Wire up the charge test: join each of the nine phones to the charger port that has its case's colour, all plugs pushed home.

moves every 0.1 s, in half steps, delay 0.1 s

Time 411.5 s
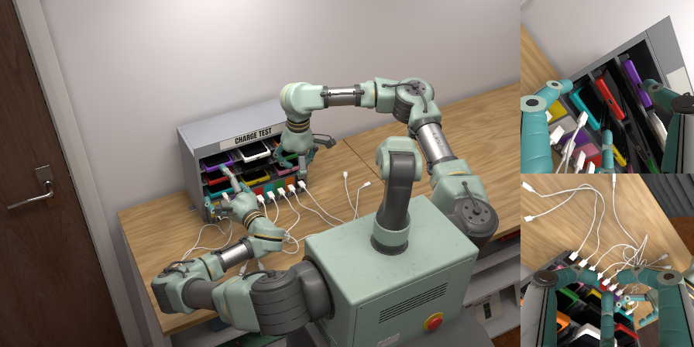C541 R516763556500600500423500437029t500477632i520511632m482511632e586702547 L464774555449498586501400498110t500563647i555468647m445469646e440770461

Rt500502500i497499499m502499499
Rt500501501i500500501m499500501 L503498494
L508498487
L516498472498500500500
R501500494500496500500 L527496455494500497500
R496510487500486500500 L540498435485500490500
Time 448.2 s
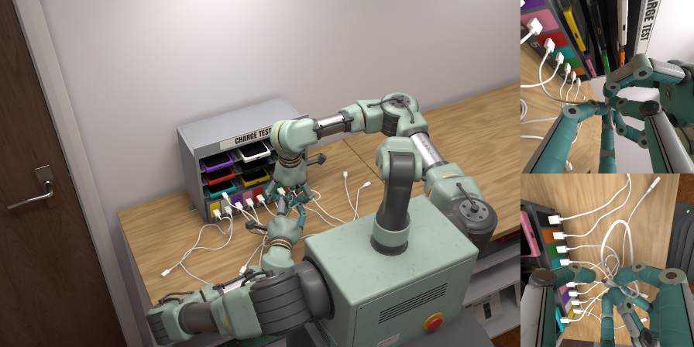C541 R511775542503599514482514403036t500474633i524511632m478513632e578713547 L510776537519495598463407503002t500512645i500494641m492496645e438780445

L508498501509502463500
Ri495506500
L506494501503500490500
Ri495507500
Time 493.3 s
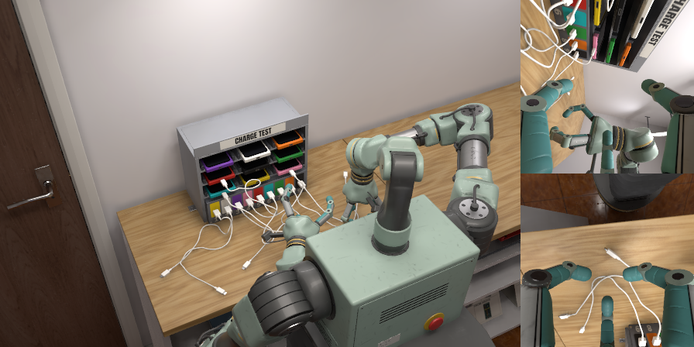C541 R559797540500600501403500523048t500468633i527516633m473516632e626721545 L519770530517502598431428513111t500563647i555469647m445468646e461801433

R505506479
hold
hold
hold
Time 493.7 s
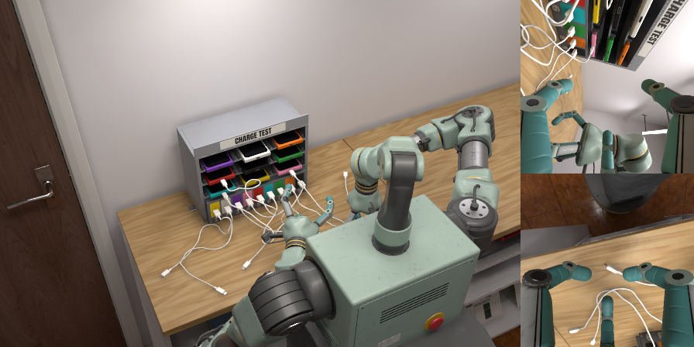C541 R560799535500600500405500532048t500468633i527516633m473516632e627722545 L520769530518501598431429513111t500563647i555469647m445468646e461801432

R501502496
R501524492
R502550486
R503564482
R502560484
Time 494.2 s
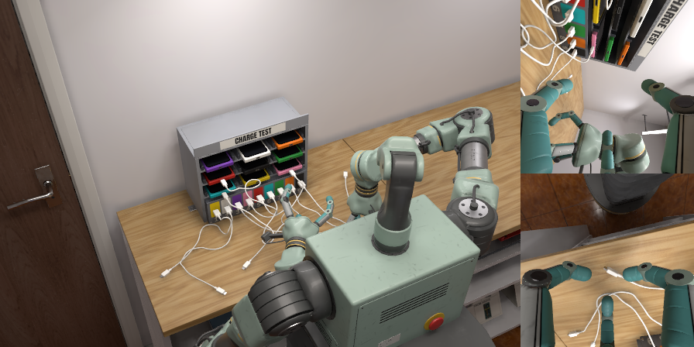C541 R560802534500600500405500532048t500468633i527516633m473516632e627725545 L520769530518501598431429513111t500563647i555469647m445468646e461801432

R499540482
R495520477
R494506473
R492498473
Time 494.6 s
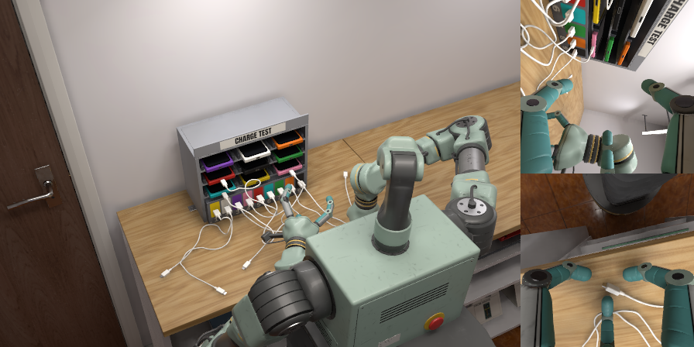C541 R560810531500600500405500532048t500468633i527516633m473516632e625730545 L520769530518501598431429513111t500563647i555469647m445468646e461801432

R495486481
R497468493
R496442514
R496424530
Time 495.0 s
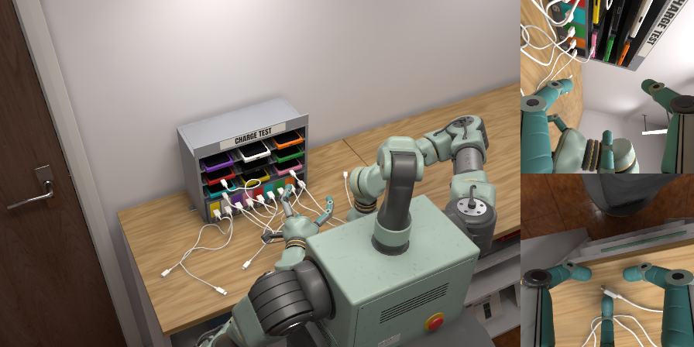C541 R560809528500600500405500532048t500468633i527516633m473516632e624730546 L520769530518501598431429513111t500563647i555469647m445468646e461801432

R494436527
R498460516
hold
hold
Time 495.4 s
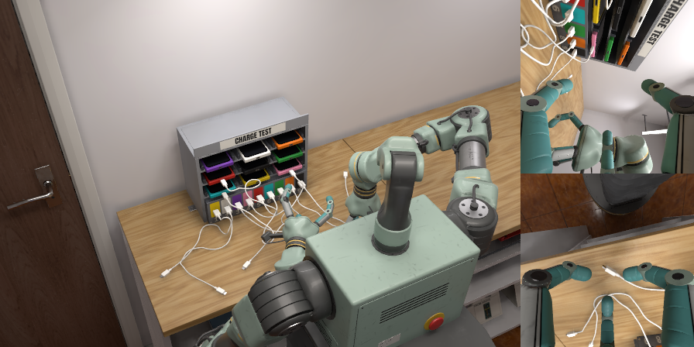C541 R559800532500600500405500532048t500468633i527516633m473516632e625723546 L520769530518501598431429513111t500563647i555469647m445468646e461801432

hold
R498496498
R498500498t500504500i497498500m503498501
R500520498500504500500t500505500i496497500m504498501
R502544498502510500500i496497500m504497500
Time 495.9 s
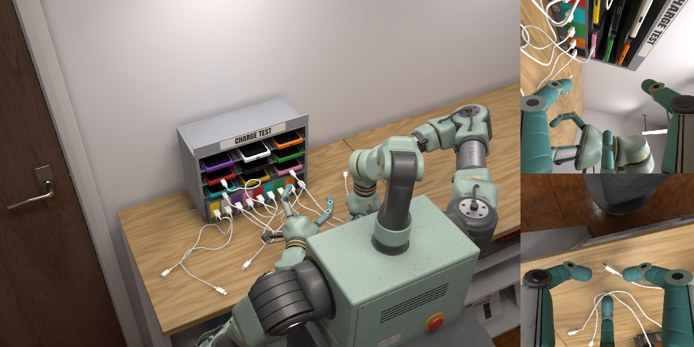C541 R559799533500600500405500532046t500469633i526516633m474515633e625722546 L520769530518501598431429513111t500563647i555469647m445468646e461801432

R505560497500512500500t500504500i495497500m505497500
R504560499502512500500t500506500i495497500m505497500
R502550498i495497500m505497500
R503536496t500504500i495497500m505497500
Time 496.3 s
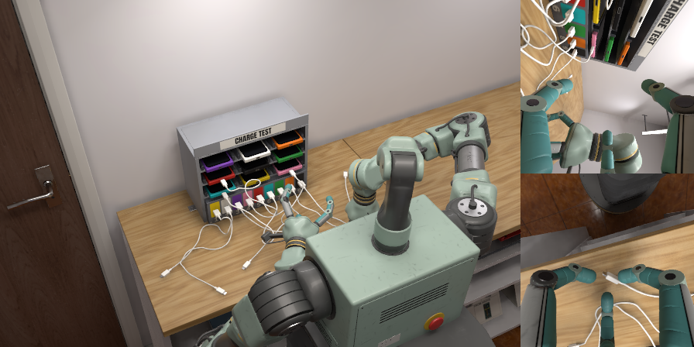C541 R559808533500600500407500538033t500476633i521512633m479512633e625728546 L520769530518501598431429513111t500563647i555469647m445468646e461801432

R501524496t500503500i495497500m505497500
R501514496t500503500i495497500m505497500
R498506498t500503500i495497500m505497500
Rt500504500i495497500m505497500
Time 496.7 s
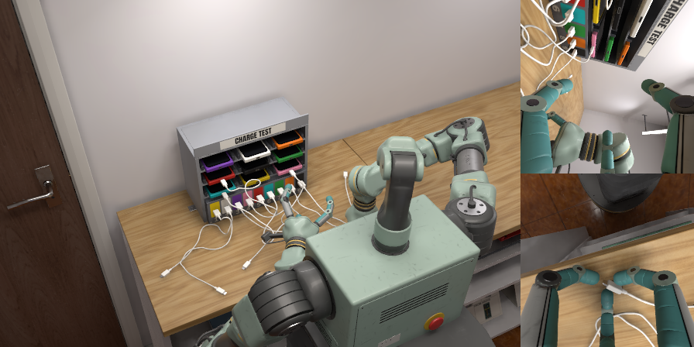C541 R560812533500600500408500538021t500480633i515509633m485509633e625731545 L520769530518501598431429513111t500563647i555469647m445468646e461801432

Rt500504500i495497500m505497500
Rt500504500i495498500m505497500
Rt500504500i495498500m505497500
Rt500504500i500501500m500500499
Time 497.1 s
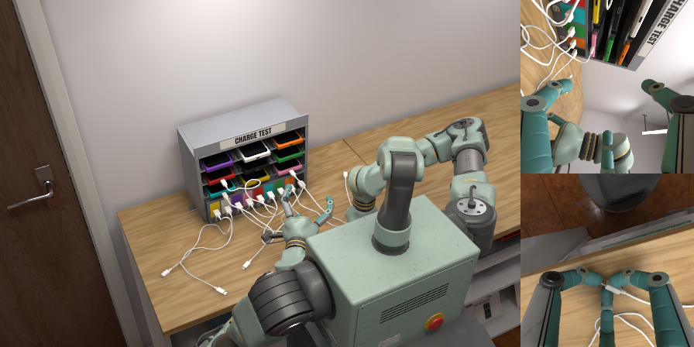C541 R559812533500600501408500538011t500485633i511506633m489505633e624731545 L520769530518501598431429513111t500563647i555469647m445468646e461801432

Rt500501499i497499498m503499498
Rt500502498i494498496m506498496
Rt500503497i492496495m508496495
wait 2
R502490498 Lt500494500i493504500m508504500
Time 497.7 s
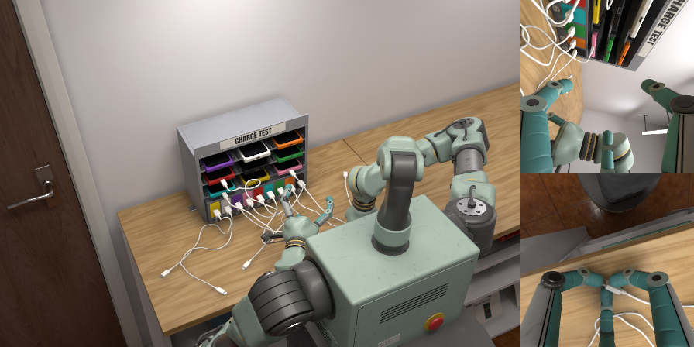C541 R559813533500600501408500538010t500486632i511505633m489505633e624731545 L519769530518501598431429513111t500563647i555469647m445468646e461801432

R502476498 Lt500490500i490506500m512506500
R498452500500494500500m509498495 Li490506500m511506500
R492432501500488500500 Lt500493500i490506500m511506500
R479422507500468500500t500501500i491498495 L501498496503500510500t500495500i489506500m511506500
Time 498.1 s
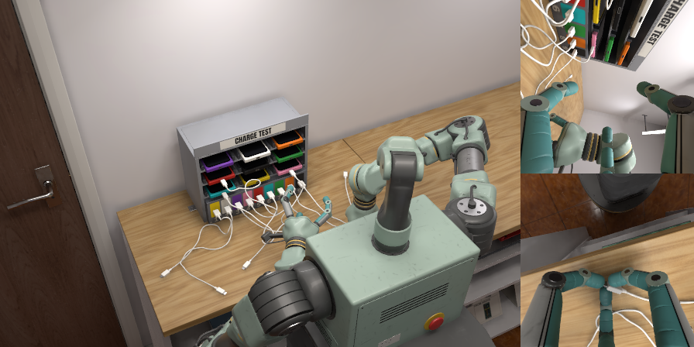C541 R560810533500600500408500538008t500487631i511504632m489504633e625730545 L520769530518501598431429513092t500555647i547473647m454473646e461801432

R466422513500446500500 L502500498505500523500t500495500i489506500m511506500
R452428521500424500500i491499495e462468511 L504502501508502546500t500494500i489506500m510506500
R442434526498408500500i491499494e454478512 L506506503513502566500t500489500i489506500m510506500
R437440529500398500500e450486513 L507508505516502585500t500488500i491505500m508505500
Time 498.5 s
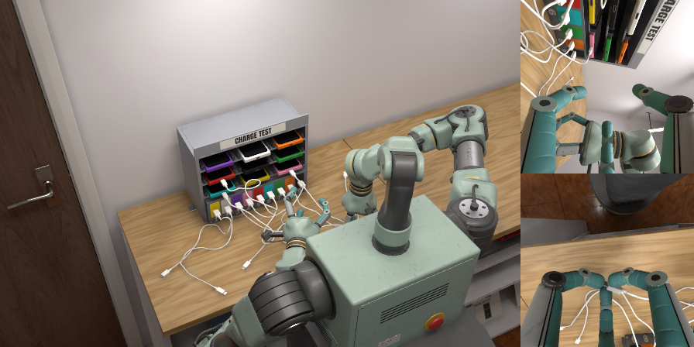C541 R555798535500600500401499515008t500487631i511504633m489504633e622722547 L520770530518500598438422512070t500548647i535480647m466480646e459800434

R435442529500394500500m509499494e444488510 L509510505519500596500t500488500i495503500m504502500e469472530
R435442529500392500500e444490510 L511508506520500602500t500495500i499501500m500501500e462456557
R435442529500392500500 L512510504519500604500t500490497i486508495m513508495
R435440529500392500500 L511508506519500606500t500497500i499501500m501501500
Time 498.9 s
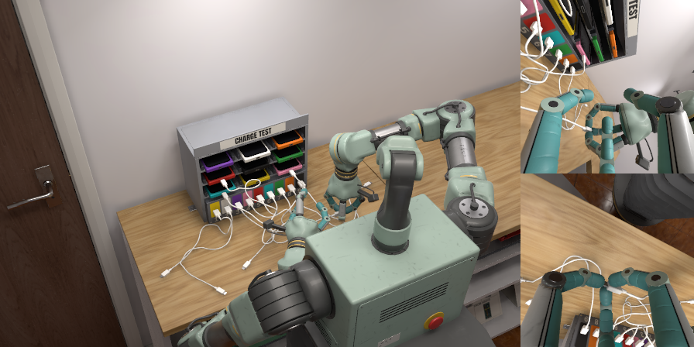C541 R545790540500600500408500461008t500487631i511505633m489504633e614720548 L522771531519500598482402504050t500535647i527484647m473484646e454795439

R435442531500392500500t500501500m510500494 L511510506519500604500t500492498i491505497m508504498
R437444529500396502500t500500501 L511508506518502602500t500483495i482510491m518510492
R442448526500404502500 L512506504517502593500t500499500i500499500m500500501
R453458519500422502500 L510504503513502577500t500504502i509495503m492495503
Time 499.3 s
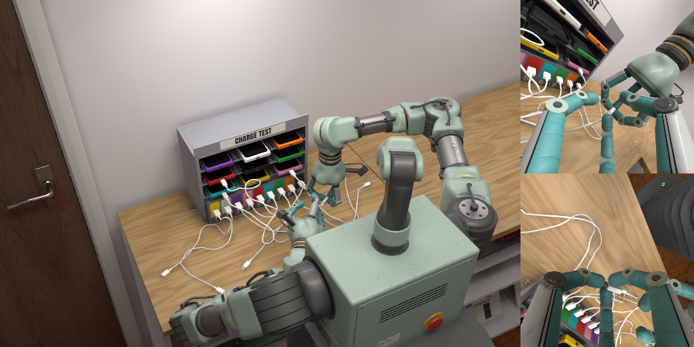C541 R535781545500600499445499416009t500487631i511505633m489504633e605718549 L523773532518500598538408493028t500526644i517490643m482490644e449787449

R466468513502442500500t500500499 L508504501510500556500
R481480507502466500500 L504502501505500533500i509495503m491495503
Rt500502497i492498495m508497495 Lm496498501
Rt500502498
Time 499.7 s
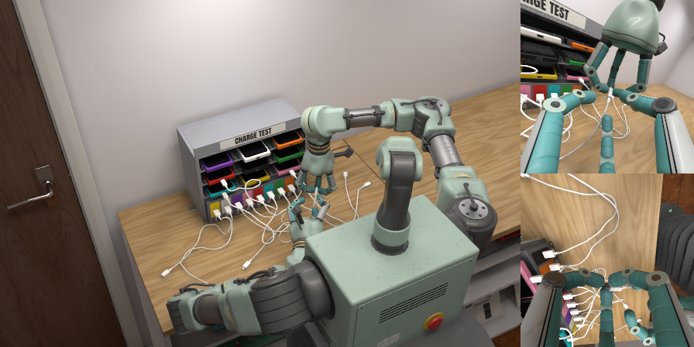C541 R529775548500600499479499402009t500487631i511504632m490505633e599718550 L524774533518501598568427488041t500529646i525486646m475486646e447783455

R500496498500498500500
Rt500501500
hold
L500498498502500498500
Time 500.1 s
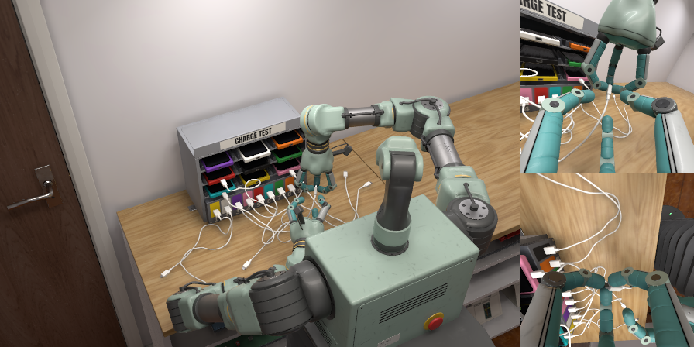C541 R528775548500600499481499402008t500488630i511504632m489504632e599717550 L525774533519501598570429488044t500530646i526485647m474485647e447782455

R500498498494500501500 L500500498506500499500
R500498498487500504500 L502502500514502498500
R500498498475500506500 L502506502525502495500
R502498498467500507500m508498495 L503510505533502495500
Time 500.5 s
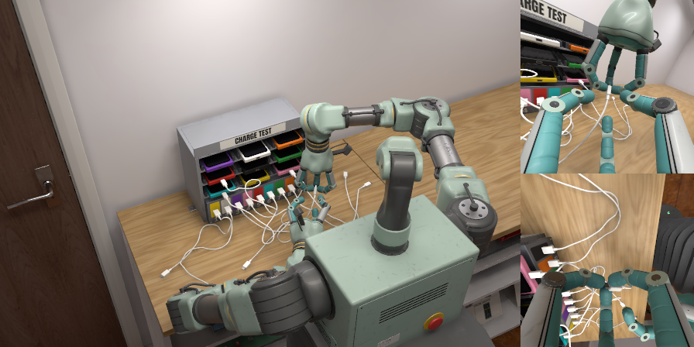C541 R528775548498600493482493402008t500488631i511504632m489504632e599719550 L525775533519495598568429483044t500530646i526485647m474485647e447783454

R502498500465500507500 L504512503533502495500
R502498500471500506500 L504510501527504496500
R500498498 L504504499
R500496498492500503500 L502502498508502497500
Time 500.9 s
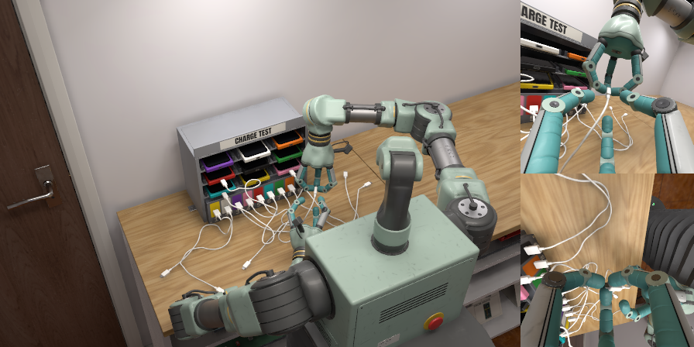C541 R528775548495597478482477404008t500488631i511504632m489504632e600721550 L525776534520480596566431472044t500530646i526485647m474485647e448785452

R499496496 L500498498504500499500
hold
L500496498
R500498498m508499495
hold
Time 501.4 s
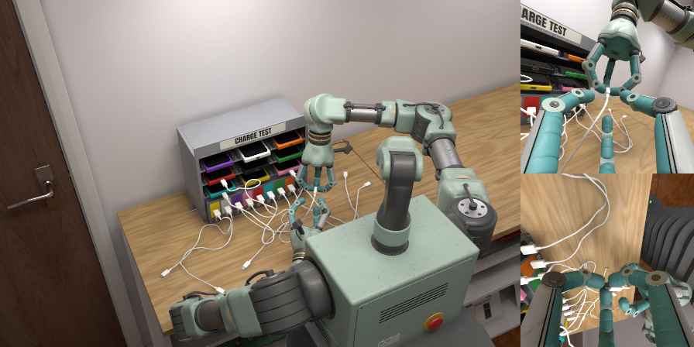C541 R528775548494597475482475405008t500488631i511504632m489504632e601722550 L525776534520478595566431470044t500530646i526485647m474485647e449786451

hold
R502498498
hold
hold
R502498498
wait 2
Rm509499495 L504496503498498500500t500496500i496502500m505503500
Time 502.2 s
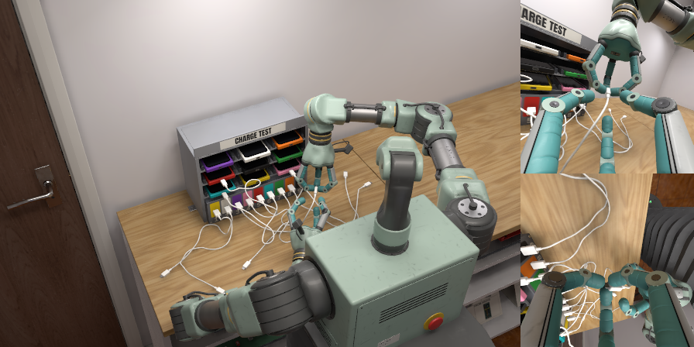C541 R529775548494597476482475405008t500488630i511504632m489504632e601722550 L525776534520478595566431470044t500530646i526485647m474485647e449786451

L505494511498496502500
L507492519t500496500i496502500
L508490525498496502500t500496500i496502500m505503500
L508492525t500496500i496502500m505503500
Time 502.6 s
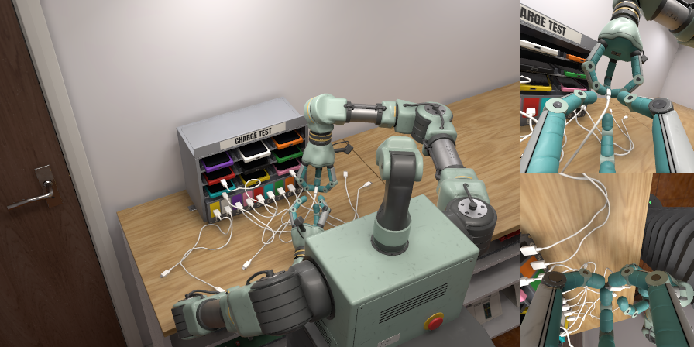C541 R529775548494597476482475405008t500488630i511504632m490504632e601722550 L526776536518479596567431472035t500525646i522487647m478488647e450786453

L505492521t500496500i496503500m505503500
L502494512t500496500i496503500m505503500
Lt500496500i496503500m505503500
L502496500t500496500i496502500m505503500
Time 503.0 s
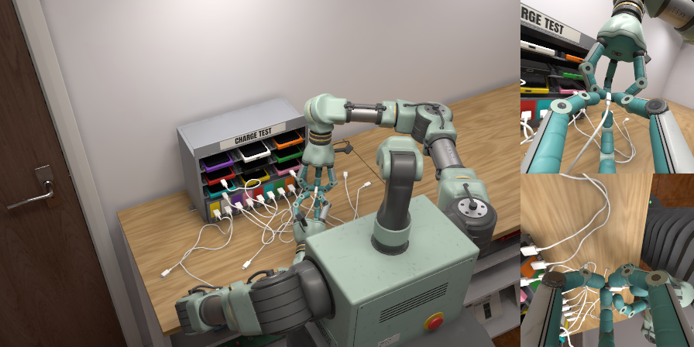C541 R529775548494597475482475405008t500488630i511504632m490504632e601722550 L527775540518479596567431473024t500520646i518490647m484491647e452786455

Lt500496500i495502500m505503500
Lt500496500i495502500m505503500
Lt500496500i495503500m505503500
Lt500496501i495503500m505503500
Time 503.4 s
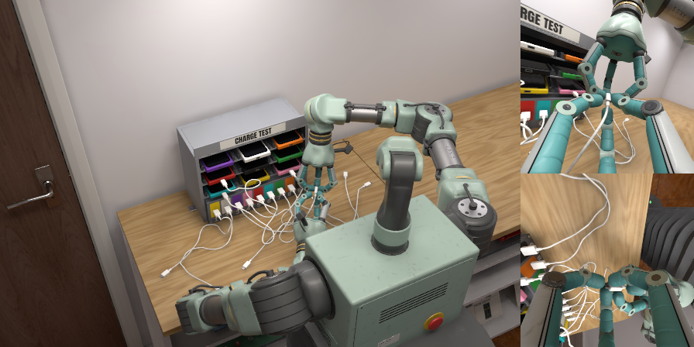C541 R529775548494597476482475405008t500488630i511504632m490504632e601722550 L527775540518479596567431473013t500516646i513492647m489494647e452786456

Lt500496500i495503500m506503499
Lt500495500i495503500m501500499
Lt500494500i495503500m500500499
Lt500498500i498501499m502501499
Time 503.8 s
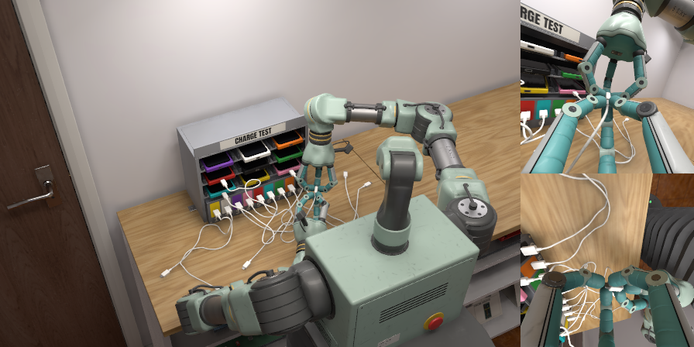C541 R529775548494597475482475405008t500488631i511504632m490504632e601722550 L527775540518480596567431473004t500511647i508495647m492495647e452786456

Ri491499495 Lt500494496i491506494m511507495
Lt500489493i485510489m517510490
Lt500487492i483511488m519511488
Lt500487493i483510489m518510489
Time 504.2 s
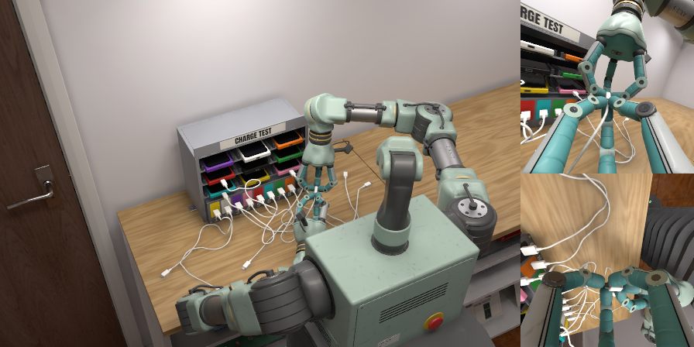C541 R529775548494597475482475405008t500488631i511504632m490504632e601722550 L527775540518480596567431473001t500510646i507496647m494496647e452786456

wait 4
L500494500
hold
hold
Ri494499497m507499496
Rt500501500i498500499m502500499
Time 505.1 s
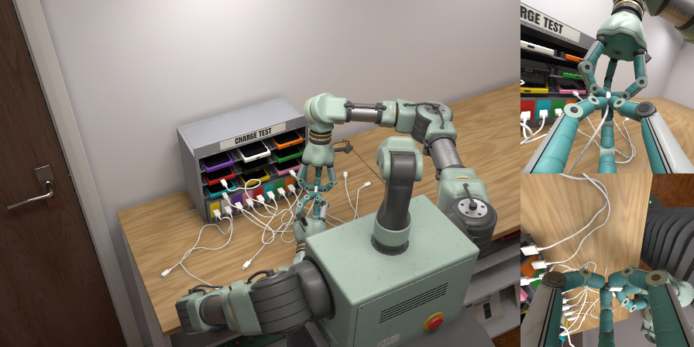C541 R529775548494597476482475405008t500488631i511504632m489504632e601722550 L527775540518480596567431473000t500510646i506496647m494497647e452786456

Rt500499500i501500500m499500500
Rt500497500i502501500m498501500
Rt500496500i504502500m496502500
Rt500495500i504503500m496503500
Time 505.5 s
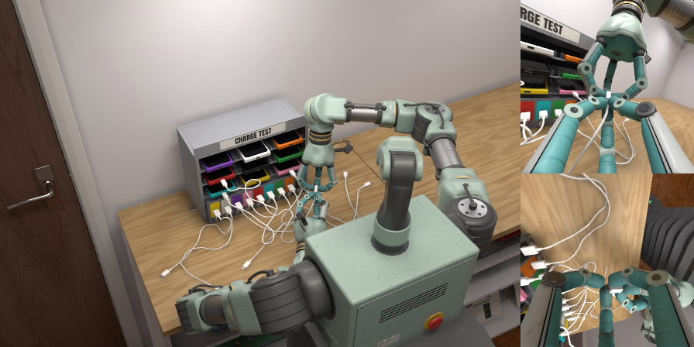C541 R529775548494597475482475405009t500487631i512504632m489504632e601722550 L527774540518479596567431473000t500510646i506496647m494497647e452786456

Rt500488501i511508500m489508500
Rt500490502
Ri508506500m492506500
Rt500497501 Lt500486493i483511489m518510488
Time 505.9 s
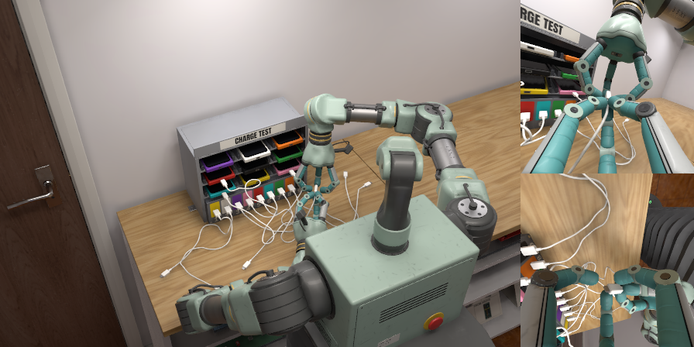C541 R529775548494597475482475405030t500476632i520510632m480510632e601722550 L527774540518479596567431473000t500510646i506496647m494497647e452786456

hold
Li482511488m519511487
Lt500485492i482511487
Lm520511486
L500498498500500498500i482512486
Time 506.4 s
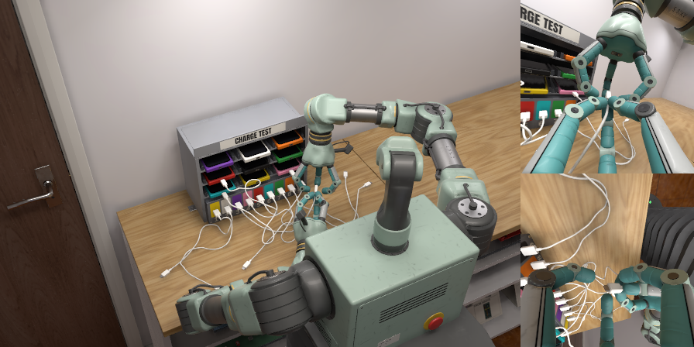C541 R529775548494597475482475405038t500473633i524513632m477513632e601722550 L527775540518479596567431473000t500510647i506496647m494497647e452786456

R499498496506500499500 L500498498497502490500t500484491i481512486m521512485
R499498496515500496500 L500496498493504479500
R497496493525500494500 L500496498486508458500
R497496493533500493500 L500494498481512437500i480513485m522512484e508516483
